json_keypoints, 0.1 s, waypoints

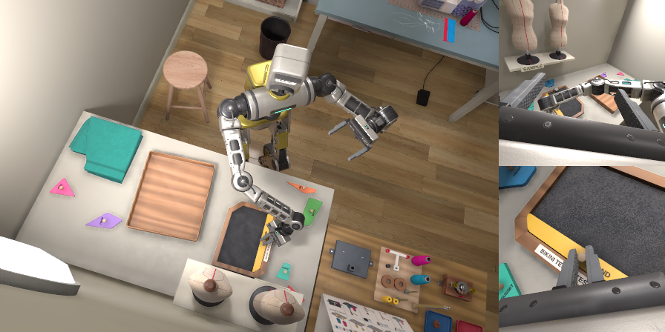R 575 -214 41, 9 -63 -77, -99 -16 1, 13. L 377 96 500, 21 -96 -17, -98 -20 -6, 110. Base. Camera 702 -506 1648, -29 20 -94, 34 94 10
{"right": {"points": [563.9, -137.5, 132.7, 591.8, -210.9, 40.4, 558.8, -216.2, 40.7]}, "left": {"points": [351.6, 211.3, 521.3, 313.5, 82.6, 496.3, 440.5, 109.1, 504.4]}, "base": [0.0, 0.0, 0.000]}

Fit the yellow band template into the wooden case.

{"right": {"points": [563.0, -136.9, 128.4, 586.1, -210.8, 36.2, 566.3, -214.2, 36.2]}, "left": {"points": [351.7, 211.4, 521.3, 313.6, 82.8, 496.4, 440.6, 109.3, 504.4]}, "base": [-0.1, 0.0, 0.001]}
